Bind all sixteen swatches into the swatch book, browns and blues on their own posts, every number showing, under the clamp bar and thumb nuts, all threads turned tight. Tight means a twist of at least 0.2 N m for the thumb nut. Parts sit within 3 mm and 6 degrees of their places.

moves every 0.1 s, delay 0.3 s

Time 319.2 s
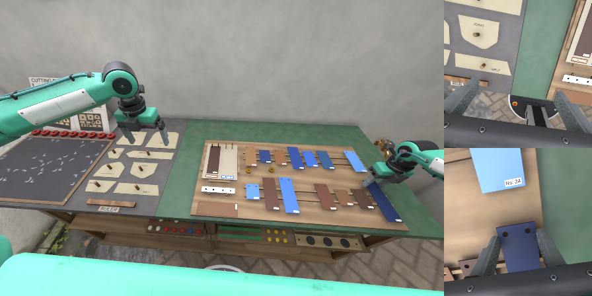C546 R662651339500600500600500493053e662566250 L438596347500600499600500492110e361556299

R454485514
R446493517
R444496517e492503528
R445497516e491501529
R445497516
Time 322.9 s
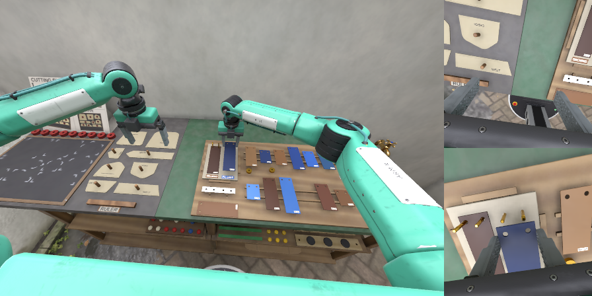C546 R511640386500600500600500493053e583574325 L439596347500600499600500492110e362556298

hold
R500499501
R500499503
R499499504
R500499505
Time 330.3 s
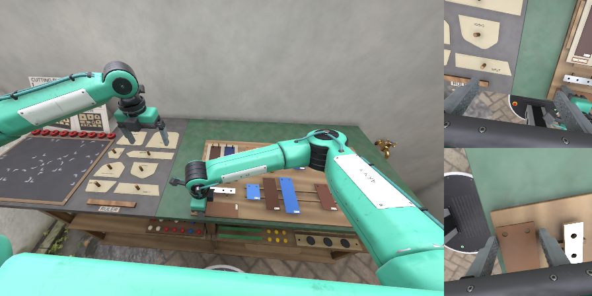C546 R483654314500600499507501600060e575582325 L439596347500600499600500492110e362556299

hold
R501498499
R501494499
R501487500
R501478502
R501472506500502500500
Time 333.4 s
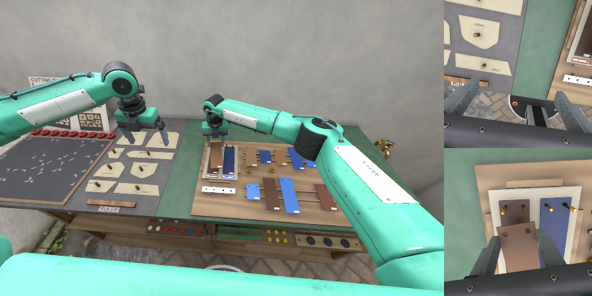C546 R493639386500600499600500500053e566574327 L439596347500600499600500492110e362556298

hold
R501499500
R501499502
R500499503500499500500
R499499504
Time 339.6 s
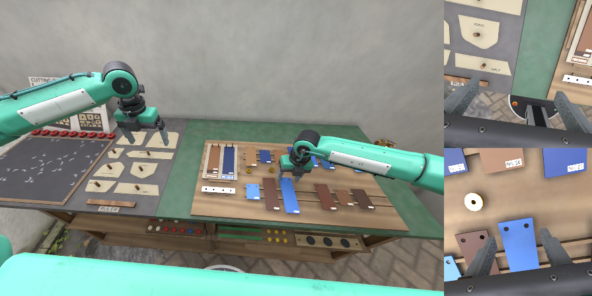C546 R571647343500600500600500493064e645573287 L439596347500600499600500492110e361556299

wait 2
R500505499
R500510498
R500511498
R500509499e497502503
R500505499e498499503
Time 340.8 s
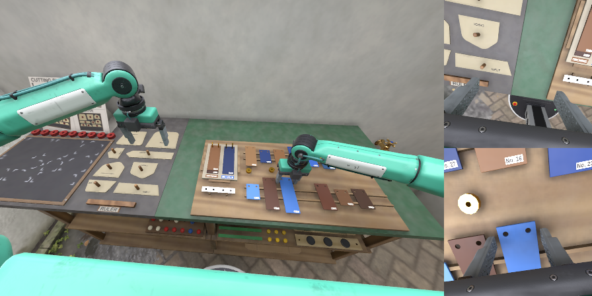C546 R571652343500600500600500493064e644574288 L439596347500600499600500492110e361556299

hold
hold
R500498499
R500494499
R500487500
R495478503
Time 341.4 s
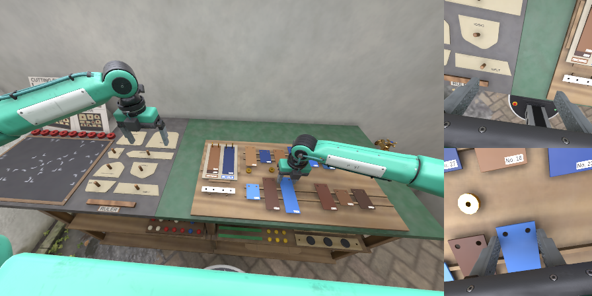C546 R571652343500600500600500493053e644574288 L439596347500600499600500492110e361556299

R487472509
R473476519
R461484528
R455491532
R453494533
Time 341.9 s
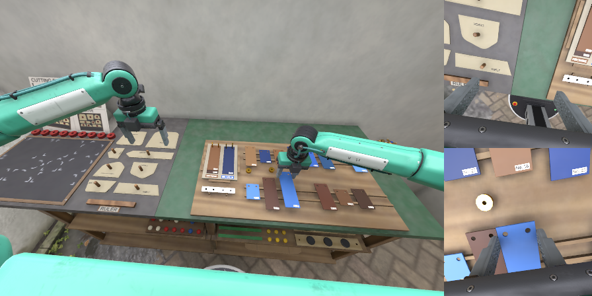C546 R565642347500600500600500493053e640571293 L438596347500600500600500492110e361556299

R454496532
R453496532e452499534
R453496533
R454496534
R455497533
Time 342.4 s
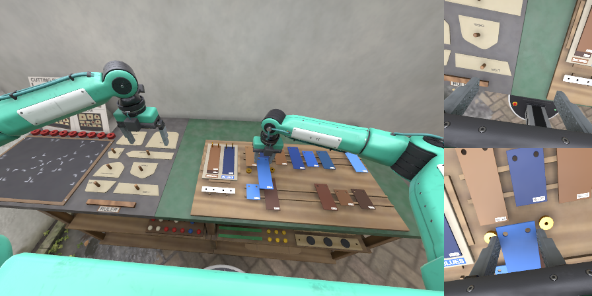C546 R541639364500600499600500493053e618572312 L439596347500600499600500492110e361556298

R456496531
R461498527
R468500523
R480503515
R489504508
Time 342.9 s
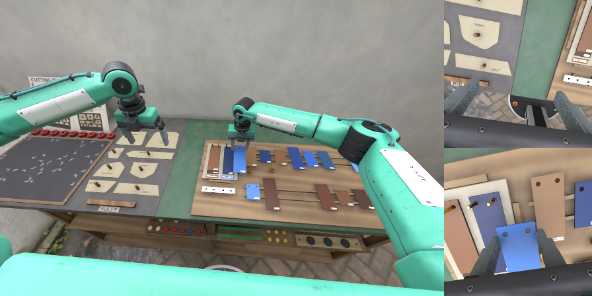C546 R517638381500600499600500494053e591572324 L439596347500600499600500492110e362556298

R497503503
hold
hold
hold
hold
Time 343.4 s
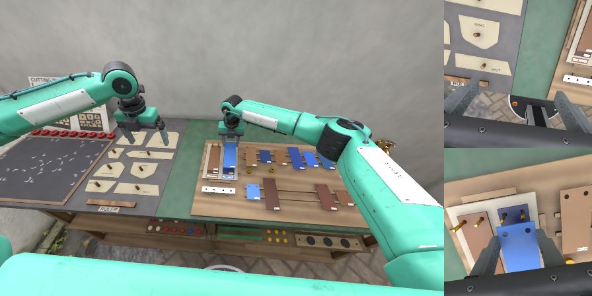C546 R511639386500600500600500493053e583573326 L439596347500600499600500492110e362556298

hold
hold
R502499498
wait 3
R500499500
R500499502
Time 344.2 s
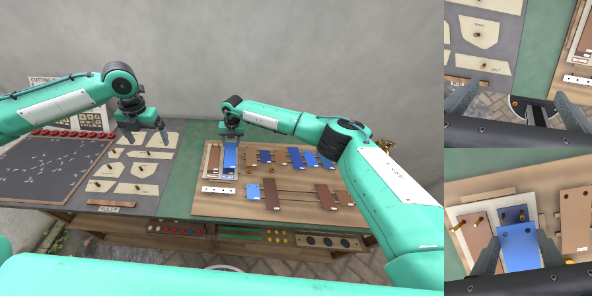C546 R511640386500600500600500494053e583573325 L439596347500600499600500492110e362556298

R499499504
R499499505
R500500505
R500500504
R500501503
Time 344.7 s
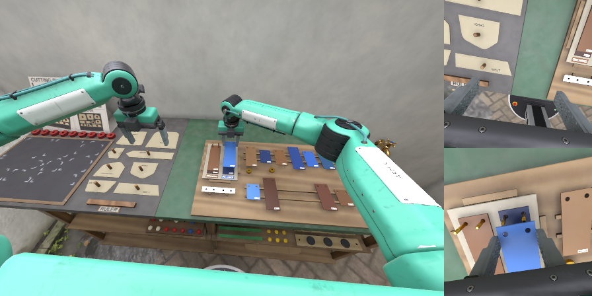C546 R511640388500600500600500494053e581573326 L439596347500600499600500492110e362556298

R500502501
R500503500
R501504499
R501505499
R501505499
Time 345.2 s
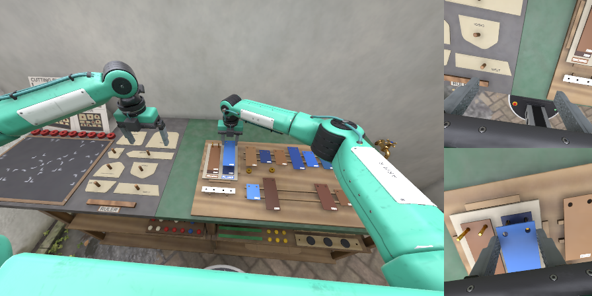C546 R510641389500600500600500494053e579574326 L439596347500600499600500492110e362556298

R501504499
R501504498
R501505498
R501505499
R501505499
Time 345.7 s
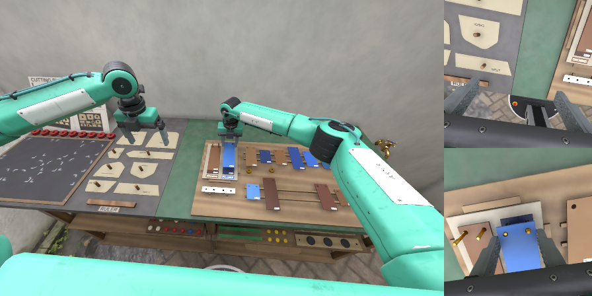C546 R510644389500600500600500494053e579575326 L439596347500600499600500492110e362556298

R501505499
R501505499
R501505499
R501505499
R501505499
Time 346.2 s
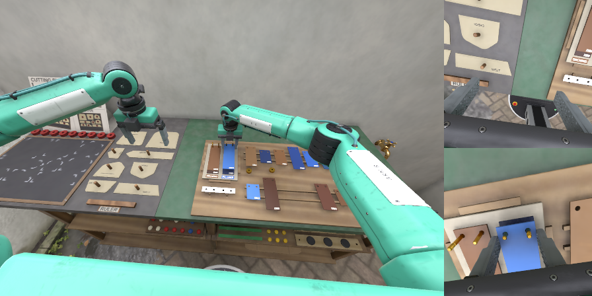C546 R510647389500600500600500494053e578577326 L439596347500600499600500492110e362556298

R501504498
R501503498
R501502499500500500510
R501501499500500500507
hold
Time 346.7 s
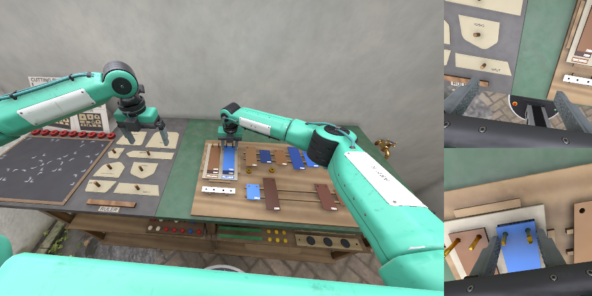C546 R510650389500600500600500493053e578578325 L439596347500600499600500492110e362556298

hold
hold
hold
R501491499
R501482498
R504470496
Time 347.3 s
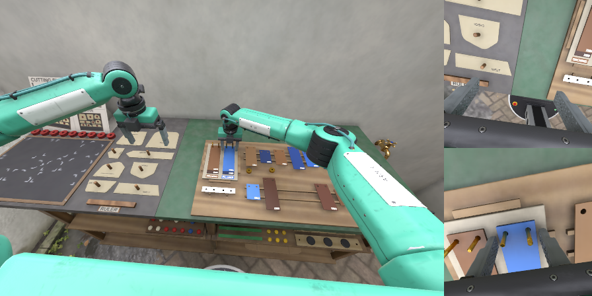C546 R510651389500600500600500493060e577579325 L439596347500600499600500492110e362556298

R508465491
R519473479
R529486467500500500504
R536497461
R537500459
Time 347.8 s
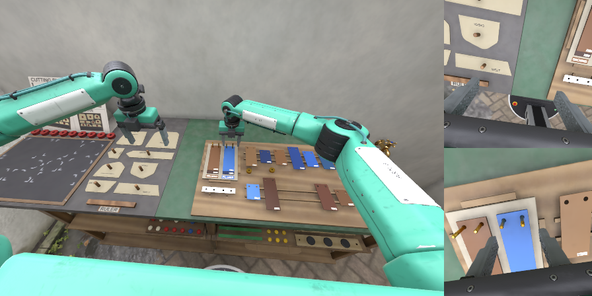C546 R514638385500600500600500494060e586572325 L439596347500600499600500492110e362556298

R535501459
R535501459
R535501459
R536502459
R537503459
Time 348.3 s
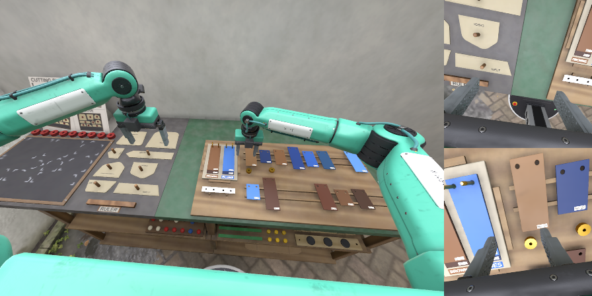C546 R532637365500600501600500494064e611572316 L439596347500600499600500492110e361556298

R535506460
R530514466
R523520474
R513520485
R505516493e502504497
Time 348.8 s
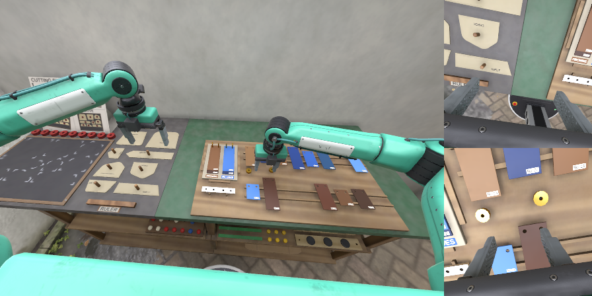C546 R549640346500600500600500494064e631573302 L439596347500600500600500492110e361556299

R501509498
hold
hold
hold
R500505498
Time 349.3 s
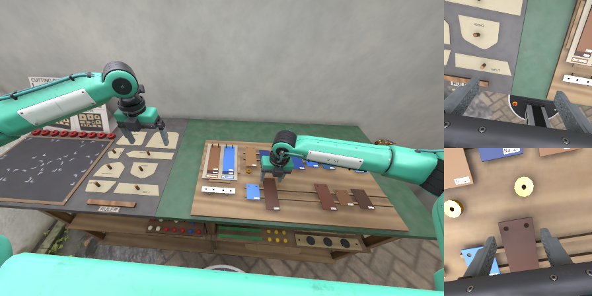C546 R553647342500600500600500494064e634575299 L439596347500600499600500492110e361556299

R500511498
R500512498
R500508499
R500505499
hold
R501500499
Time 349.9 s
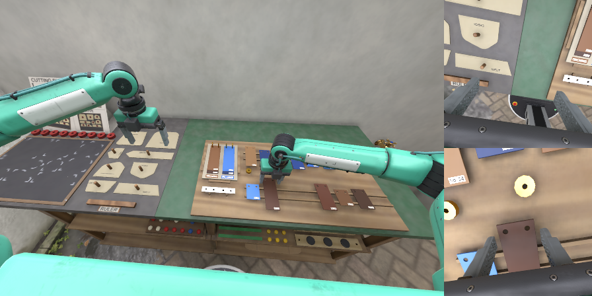C546 R553652342500600500600500494064e634577299 L439596347500600499600500492110e361556299

R501500499500500500478
hold
R500499500
hold
R500498499
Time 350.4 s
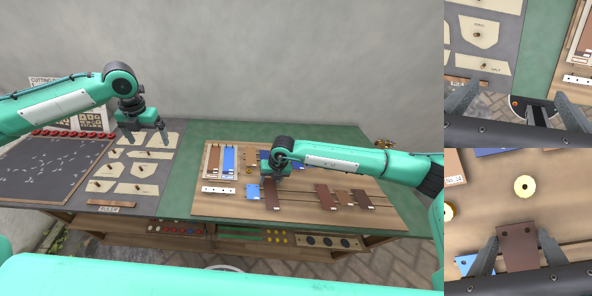C546 R553652342500600500600500494054e634577299 L439596347500600499600500492110e361556299

R500494499
R500487499
R495478503
R488472508
R477475517
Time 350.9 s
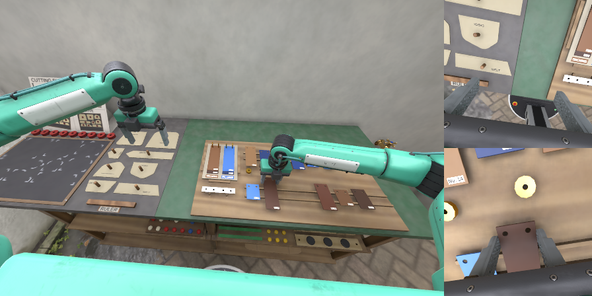C546 R553650342500600500600500494053e634576299 L439596347500600499600500492110e361556299

R468485524
R463492528
R461495529
R461496528e459499526
R462497528e459498523
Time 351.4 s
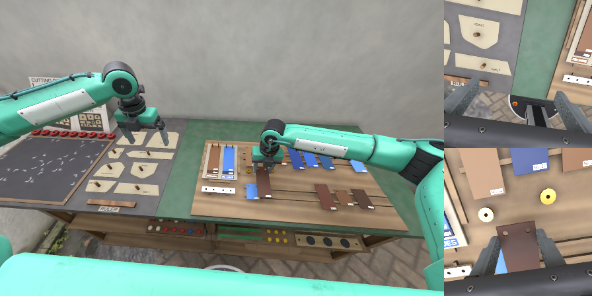C546 R540640352500600499600500494053e622574309 L439596347500600499600500492110e361556299

R463497528
R462496529
R462496529
R462497529
R463497528
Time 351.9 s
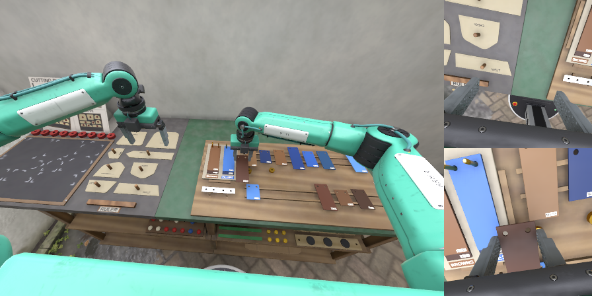C546 R520639367500600499600499494053e600573321 L439597347500600499600500492110e361556298

R463497528
R466498526
R470500523
R480502516
R489504508
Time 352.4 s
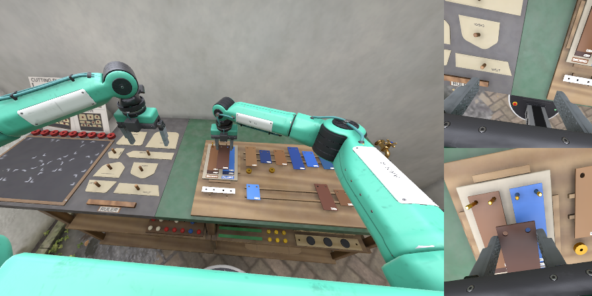C546 R500638382501600499600499494053e575573327 L439597347500600499600500492110e362556298

R497503503
hold
hold
hold
R500499499
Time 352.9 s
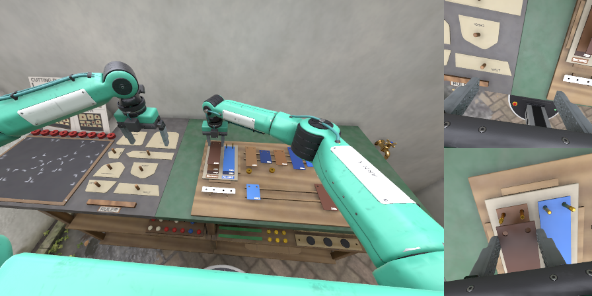C546 R494640387500600500600500494053e565574327 L439597347500600499600500492110e362556298

R500499501
R500499503
R499499504
R499500504
R499500504
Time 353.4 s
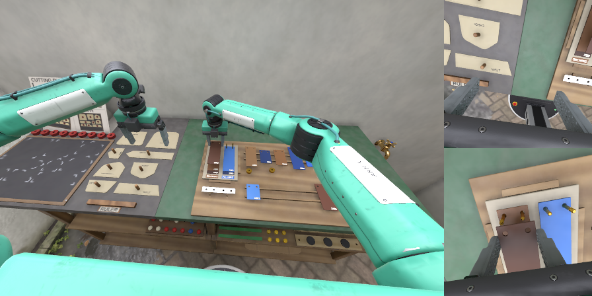C546 R493640388500600500600500493053e564574327 L439597347500600499600500492110e362556298

R500501503
R500501502
R501502500
R501504499
R501505499
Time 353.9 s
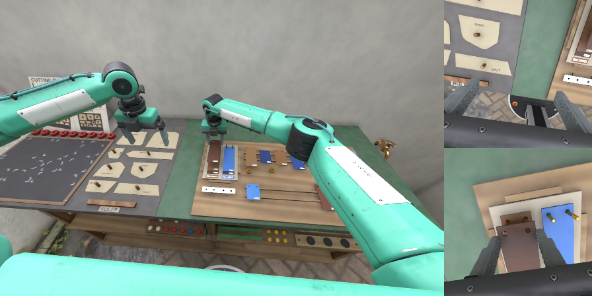C546 R493641390500600500600500494053e561574327 L439597347500600499600500492110e362556298

R501505499
R501504499
R501505498
R501505498
R501505498
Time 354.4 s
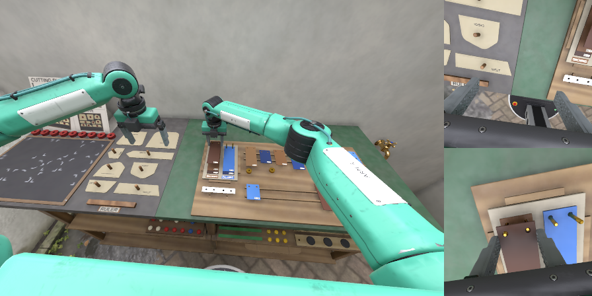C546 R493644390500600500600500494053e560575326 L439597347500600499600500492110e362556298

R501504499
R501505499
R501505499
R501505499
R501504499
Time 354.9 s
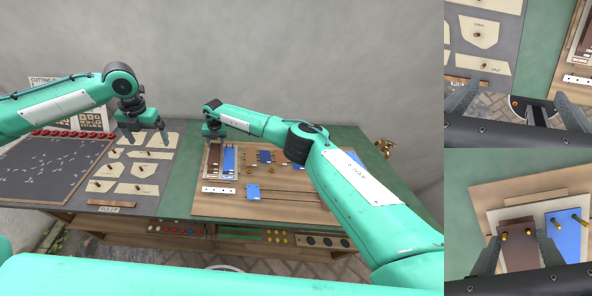C546 R492647390500600500600500494053e560577326 L439597347500600499600500492110e362556298

R501504498
R501503498
R501502499500500500510
R501501499500500500507
hold
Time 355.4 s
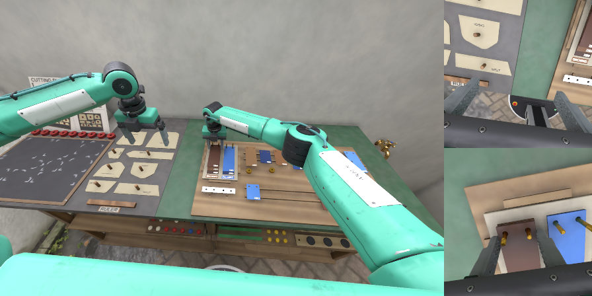C546 R492650390500600500600500494053e559578326 L439597347500600499600500492110e362556298

hold
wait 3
R501491498
R502482498
R507471499
R515467499
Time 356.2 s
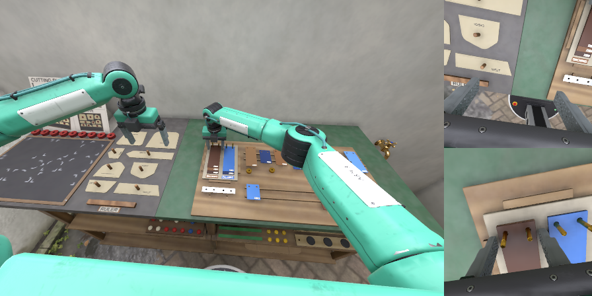C546 R492649390500600500600500494060e559578326 L439597347500600499600500492110e362556298

R531475498
R545489498
R553499498
R555501498
R554501498
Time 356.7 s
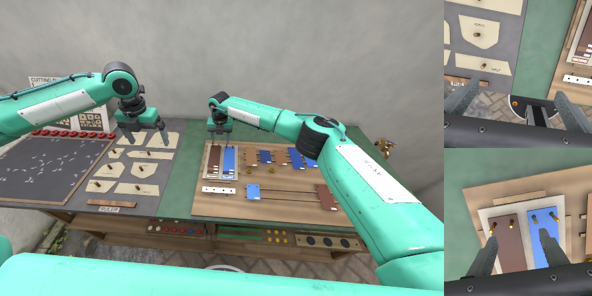C546 R504638390500600500600500494060e573572327 L439597347500600499600500492110e362556299

R553501498
R552501497
R553502497
R554501498
R553501498
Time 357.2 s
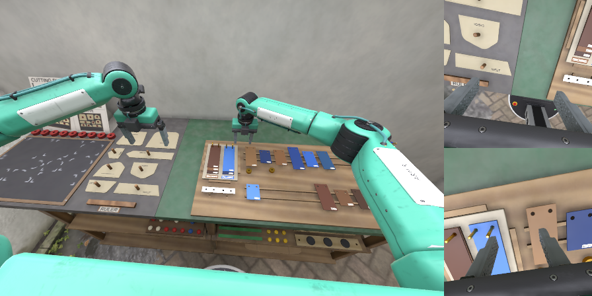C546 R532639390500600500600500494060e596572322 L439597347500600499600500492110e362556298

R553501498
R553502498
R554501498
R553501498
R553502498
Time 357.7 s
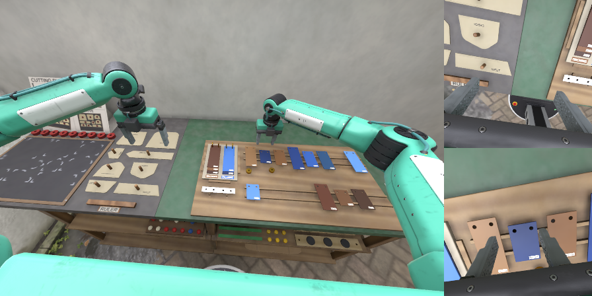C546 R560640390500600500600500494060e614572314 L439597347500600499600500492110e361556298

R552504498
R547508498
R539512498
R525514498
R512512499
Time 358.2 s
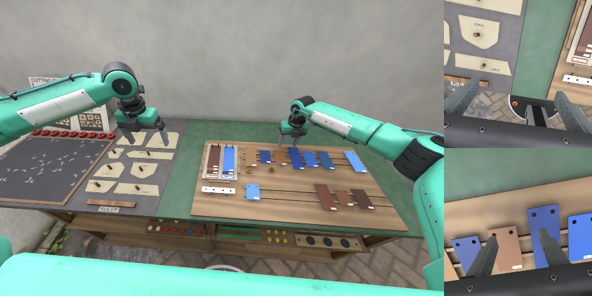C546 R586642390500600500600500494060e627572306 L439596347500600499600500492110e361556298

R503506499
R501502499
R500499499
R500499499
hold
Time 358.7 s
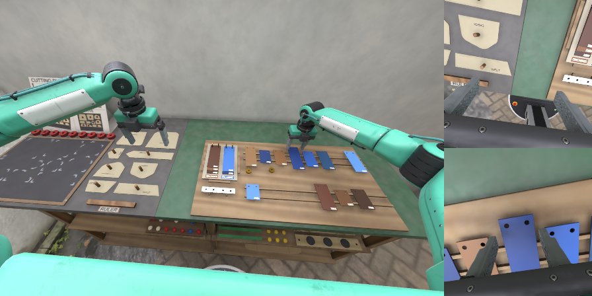C546 R593648389500600500600500494060e629574304 L439597347500600499600500492110e361556298

hold
R499499499
hold
R499499499
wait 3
R501500505500500500504
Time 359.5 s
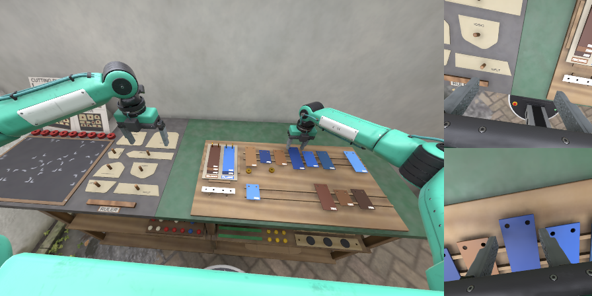C546 R593648390500600500600500494060e628575304 L439596347500600499600500492110e361556298

R502502509
R502506508
R501508504
R500508500
R500507499
R501505499
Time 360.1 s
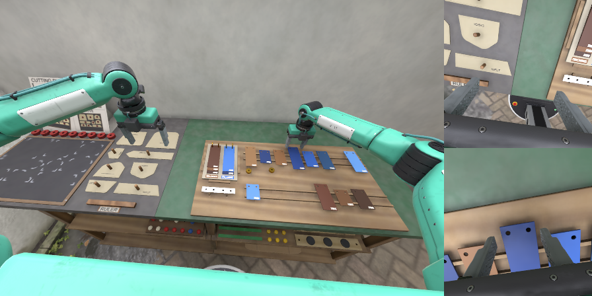C546 R594650393500600500600500494064e625576306 L439597347500600499600500492110e361556298

R500502499
hold
R500499499500500500478
hold
hold
